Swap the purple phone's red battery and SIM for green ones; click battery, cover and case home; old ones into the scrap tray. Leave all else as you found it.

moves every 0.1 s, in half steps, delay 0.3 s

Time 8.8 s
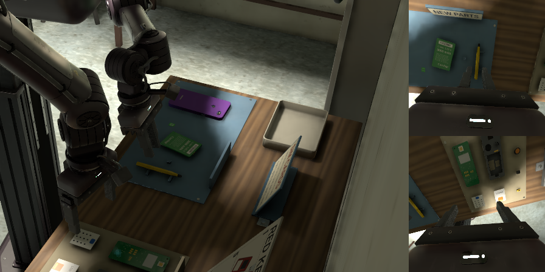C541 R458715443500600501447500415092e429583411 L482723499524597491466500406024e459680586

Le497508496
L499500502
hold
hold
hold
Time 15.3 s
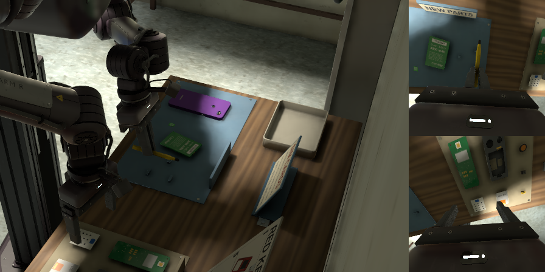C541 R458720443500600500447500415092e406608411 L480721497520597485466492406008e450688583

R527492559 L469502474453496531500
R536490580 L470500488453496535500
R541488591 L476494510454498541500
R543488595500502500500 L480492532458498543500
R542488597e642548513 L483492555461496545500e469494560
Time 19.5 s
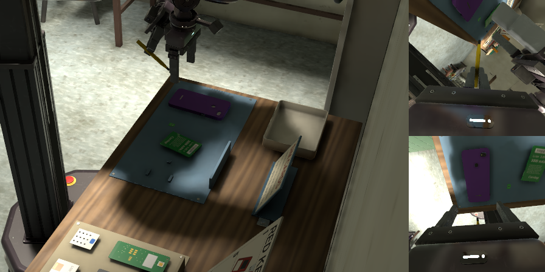C541 R495716569500600499463499407092e512619502 L473708578473533410544421458008e432670680

hold
hold
hold
hold
R499512497 L499508497
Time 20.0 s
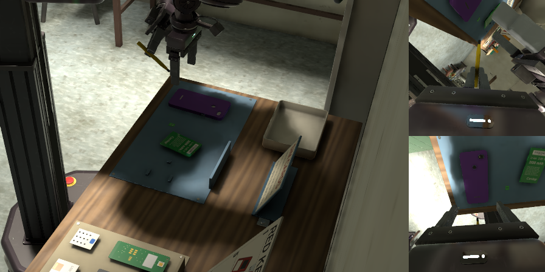C541 R496716568500600499463499407092e512619502 L473708577472533410544421457008e432669679

R499528497 L498518499
R497550496 L497534498
R497566496 L499546497
R500560496 L500552496
R500540496503500499500 L500550496
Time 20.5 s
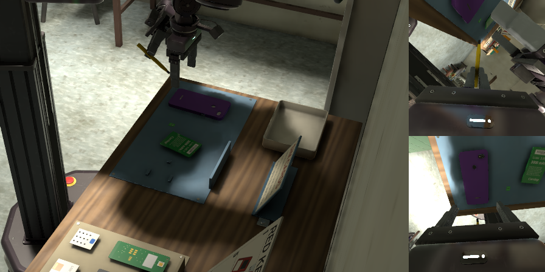C541 R496719568500600499463499407092e512621503 L473710577472533410544421457008e433670679

R499520497 L497538496502500501500
L497524496
L498512499
hold
hold
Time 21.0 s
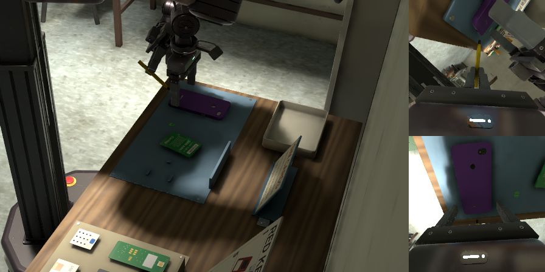C541 R496732567500600500463500407092e511628503 L474723576472533410544421457008e435673676

hold
hold
hold
L498496499
hold
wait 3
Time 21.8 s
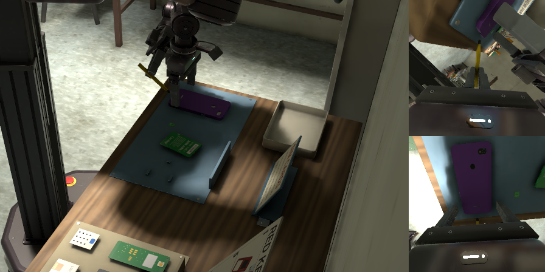C541 R496732567500600500463500407092e511628503 L474724576472534410544421457008e435673675

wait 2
R496502500500500500495 L499502497
R495508502 L500506496500502500500
R493514501 L502510497
R492516502 L505512496501502498500
R492516502498500499500 L505510496
R493514501 L505506496500502500500
R496508500 L502502497
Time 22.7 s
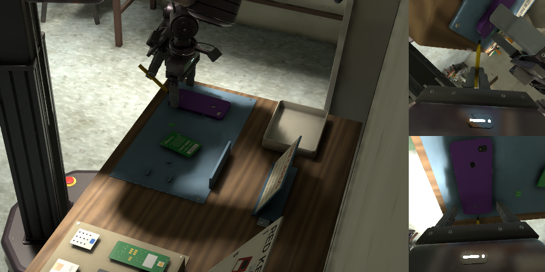C541 R495734567500600500463500407092e511630504 L474725576471533410544421457008e436673674

L502500497
R498500499
hold
R498500499500500500460
R498500499500500500460
